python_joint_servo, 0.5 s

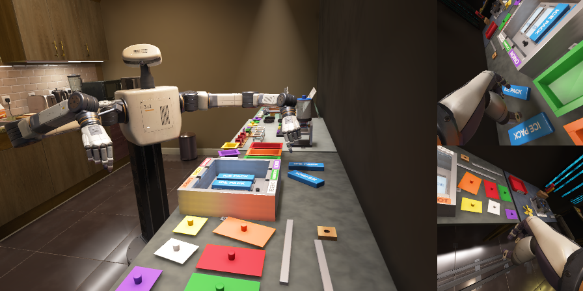R joints 75 76 -58 115 72 -78 38, 521 -360 993, 0 0 -100, 100 0 0, 13, tips 15 27 124, 15 67 125, 6 44 74, -10 40 66, -21 39 59. L joints 81 67 -77 81 103 -58 -46, 620 405 906, 16 12 -98, -62 79 0, 43, tips 15 -7 124, 15 -86 126, 6 -43 74, -10 -40 66, -21 -39 60. Torso joints 602. Base. Camera 1424 -557 1282, -79 55 -27, 59 81 -6
right.servo_j([1.316, 1.329, -1.006, 2.015, 1.252, -1.366, 0.660])
right.gripper.move(0.013)
right.move_thumb(0.015, 0.027, 0.124)
right.move_index(0.015, 0.067, 0.125)
right.move_middle(0.006, 0.044, 0.074)
right.move_ring(-0.010, 0.040, 0.066)
right.move_little(-0.021, 0.039, 0.059)
left.servo_j([1.408, 1.163, -1.350, 1.413, 1.791, -1.018, -0.809])
left.gripper.move(0.043)
left.move_thumb(0.015, -0.007, 0.124)
left.move_index(0.015, -0.086, 0.126)
left.move_middle(0.006, -0.043, 0.074)
left.move_ring(-0.010, -0.040, 0.066)
left.move_little(-0.021, -0.039, 0.060)
torso.move(0.602)
base.move(0.000, 0.000, 0.000)

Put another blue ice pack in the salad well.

left.servo_j([1.331, 1.128, -1.326, 1.090, 1.944, -1.050, -1.159])
left.move_middle(0.006, -0.044, 0.073)
left.move_little(-0.021, -0.039, 0.059)
